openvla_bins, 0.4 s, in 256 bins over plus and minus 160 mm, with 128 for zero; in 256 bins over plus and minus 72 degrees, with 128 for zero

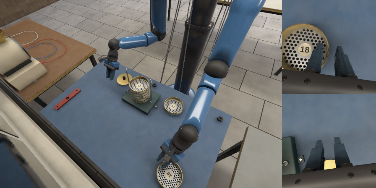R -217 -116 951, -23 84 48, -80 -45 40, 24. L 102 330 660, -38 76 52, -57 -64 52, 28. Base. Camera 800, -8 -58 -81

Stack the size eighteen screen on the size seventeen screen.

128 128 128 128 128 128 66 130 141 146 128 128 128 75 128 128 128
